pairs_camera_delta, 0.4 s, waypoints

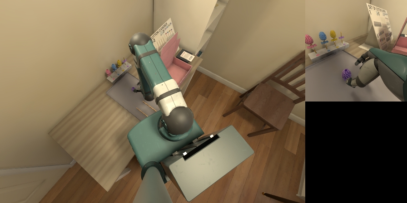R -130 -114 1017, -62 15 77, 27 -88 39, 33, tips 15 13 124, 15 80 125, 7 43 74. Base. Head -30 66. Camera 943, 0 -41 -91

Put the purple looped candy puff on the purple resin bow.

position x=-26 y=+7 z=+31 rotation rx=+0.0 ry=-1.1 rz=-2.3 grip=-1 thumb thumb_x=+0 thumb_y=+0 thumb_z=+0 index index_x=+0 index_y=+0 index_z=+0 middle middle_x=+0 middle_y=+0 middle_z=-1 | base forward=+0 left=+0 turn_left=+0.0
